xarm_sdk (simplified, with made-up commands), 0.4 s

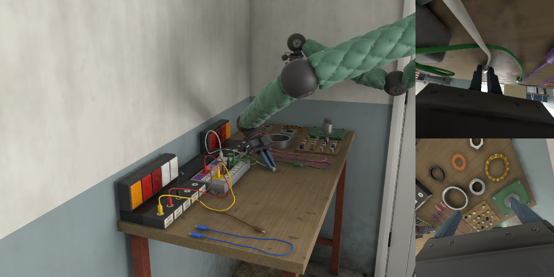R 887 5 255, 0 0 -100, 0 -100 0, 110. L 676 443 17, -70 7 -71, -11 -99 0, 12. Camera -274 1626 604, 71 -64 -30, -67 -74 -3
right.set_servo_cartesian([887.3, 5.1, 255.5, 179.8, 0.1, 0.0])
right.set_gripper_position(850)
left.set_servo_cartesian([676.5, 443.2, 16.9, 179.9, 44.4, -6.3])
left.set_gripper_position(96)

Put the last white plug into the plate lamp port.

right.set_servo_cartesian([887.3, 5.1, 255.4, 179.8, 0.2, 0.0])
left.set_servo_cartesian([677.0, 441.9, 17.0, 180.1, 44.3, -6.2])
left.set_gripper_position(2)
